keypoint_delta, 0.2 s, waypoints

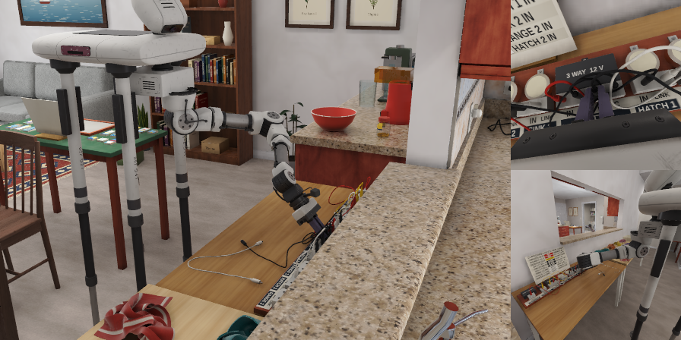R 225 782 1570, 60 74 -31, -46 0 -89, 10. Base. Camera 1564, 0 33 94, 100 1 0

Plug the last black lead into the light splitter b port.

R498499499508498514496498489 B500500500
